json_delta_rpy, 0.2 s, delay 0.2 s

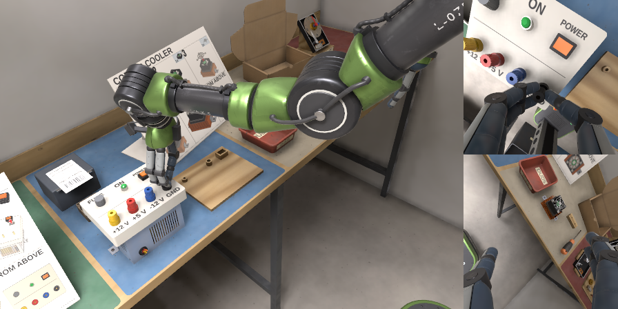R 491 -79 217, 57 14 -81, 80 -30 51, 126, tips 0 -75 146, 12 74 147, -12 74 147. L 588 527 143, -13 19 -97, 57 -78 -23, 7, tips 0 13 144, 12 -10 146, -12 -11 146. Base. Camera -30 727 703, 66 -41 -63, -57 -82 -7

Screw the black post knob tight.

{"left": {"position": {"x": -1.6, "y": -0.3, "z": 0.0}, "rotation": {"roll": 0.2, "pitch": -0.1, "yaw": -22.6}, "grip": 0.00}}
